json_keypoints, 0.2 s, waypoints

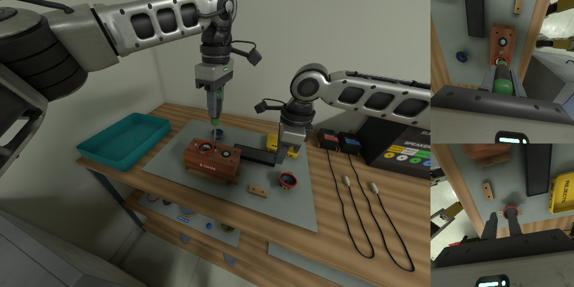R 425 -186 995, 0 -1 -100, 94 -35 1, 22. L 495 3 1107, 0 0 -100, -90 45 0, 29. Base. Head 0 40. Camera 125 1 1294, 77 1 -64, 1 -100 0
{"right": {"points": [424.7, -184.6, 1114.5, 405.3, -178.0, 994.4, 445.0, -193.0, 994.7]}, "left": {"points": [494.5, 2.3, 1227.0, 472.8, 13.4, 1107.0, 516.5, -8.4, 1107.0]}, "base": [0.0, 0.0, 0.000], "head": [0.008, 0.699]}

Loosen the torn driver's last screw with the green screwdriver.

{"right": {"points": [424.4, -184.7, 1114.2, 405.0, -178.1, 994.1, 444.8, -193.1, 994.4]}, "left": {"points": [493.9, 3.3, 1226.9, 488.6, 11.8, 1106.9, 499.7, -4.8, 1106.9]}}
